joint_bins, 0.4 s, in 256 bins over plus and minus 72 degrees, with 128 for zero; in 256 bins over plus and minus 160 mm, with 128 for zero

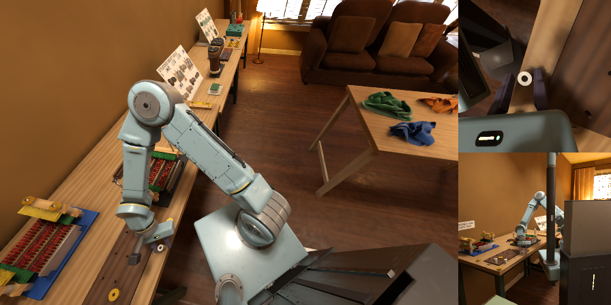R joints -23 50 47 128 -16 30 70, 162 355 823, -54 8 -84, 16 99 -1, 34. Torso joints 488. Camera 4 150 1465, 52 -28 -81, -47 -88 0

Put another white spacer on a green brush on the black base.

128 128 128 128 128 128 128 0 128
